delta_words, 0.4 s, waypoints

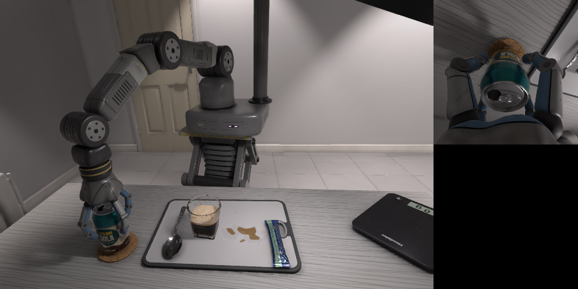R -266 363 437, -1 100 0, 85 1 -52, 73, tips 0 -45 123, 44 0 123, 0 41 123, -42 0 123. Camera 440, -2 38 92, 100 6 0

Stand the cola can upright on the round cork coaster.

R right 1 up 100 open 23t500490500i511500500m500513500r487500500
